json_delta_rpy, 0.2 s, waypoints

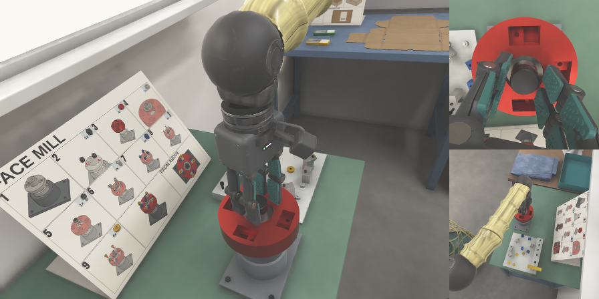R 742 135 179, 0 0 -100, 49 87 0, 39. Base. Camera 658 434 522, 30 -73 -61, -95 -28 -14

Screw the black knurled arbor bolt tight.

{"arm": {"position": {"x": -0.4, "y": 0.0, "z": 0.2}}}
